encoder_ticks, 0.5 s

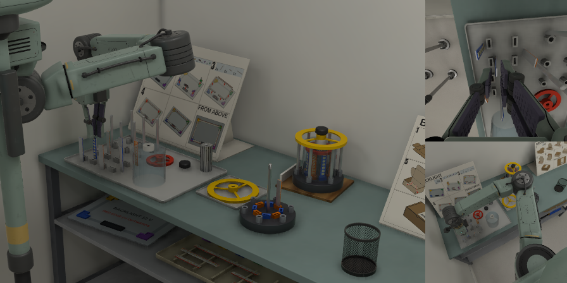R joints 32 100 -95 123 -84 81 3, 582 193 98, 0 -1 -100, 100 -6 0, 13. Torso joints 589. Camera -604 -1301 827, 70 61 -37, 67 -75 2
2417,3191,970,3446,1097,2967,2081,13,589

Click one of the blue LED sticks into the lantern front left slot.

2415,3181,951,3448,1077,2956,2086,13,589
